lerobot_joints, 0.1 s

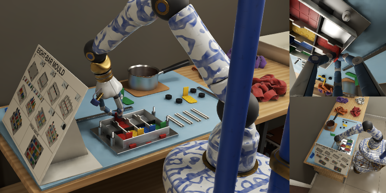R joints -37 32 -15 101 -10 56 30, 477 127 62, -2 -31 -95, 100 0 -2, 4, tips 0 -13 146, 4 5 144, -10 6 145. Torso joints 446. Base. Camera -595 789 701, 74 -53 -41, -57 -82 4
{"j1.pos": -37.3, "j2.pos": 32.3, "j3.pos": -14.9, "j4.pos": 101.3, "j5.pos": -9.9, "j6.pos": 56.3, "j7.pos": 30.0, "grip.pos": 3, "thumb_x.pos": 0.0, "thumb_y.pos": -13.1, "thumb_z.pos": 145.9, "index_x.pos": 3.9, "index_y.pos": 4.5, "index_z.pos": 143.8, "middle_x.pos": -9.9, "middle_y.pos": 5.9, "middle_z.pos": 145.4, "t1.pos": 446.1, "forward.pos": 0.0, "left.pos": 0.0, "turn_left.pos": 0.0}

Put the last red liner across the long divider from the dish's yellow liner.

{"j1.pos": -37.3, "j2.pos": 32.1, "j3.pos": -14.9, "j4.pos": 101.3, "j5.pos": -9.9, "j6.pos": 56.3, "j7.pos": 30.0, "grip.pos": 24, "thumb_x.pos": 0.0, "thumb_y.pos": -30.1, "thumb_z.pos": 145.9, "index_x.pos": 26.9, "index_y.pos": 15.5, "index_z.pos": 145.8, "middle_x.pos": -21.9, "middle_y.pos": 12.9, "middle_z.pos": 146.4, "t1.pos": 446.1, "forward.pos": 0.0, "left.pos": -0.1, "turn_left.pos": 0.0}
